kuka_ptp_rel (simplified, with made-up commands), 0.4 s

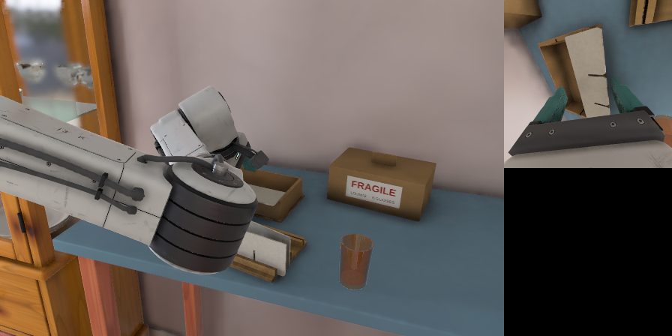R joints 74 69 -102 118 41 -68 -38, 875 -154 68, 54 -2 -84, -84 3 -54, 82. Torso joints 408. Base. Camera 136 -533 461, 83 40 -39, 43 -90 0

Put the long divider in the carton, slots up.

PTP_REL {A1 7.61, A2 -7.68, A3 -5.06, A4 2.93, A5 -19.92, A6 8.78, A7 1.74}
